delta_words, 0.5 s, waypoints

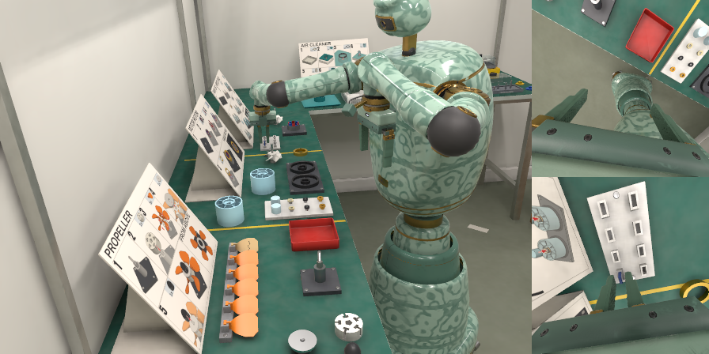R -55 674 1824, 0 100 0, 100 0 2, 18. L 245 455 1078, 0 100 0, -27 0 96, 110. Base. Camera 716, -3 42 91, 100 7 0

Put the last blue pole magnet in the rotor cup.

R up 10 tipaway 0 close 18 L right 0 B500500500
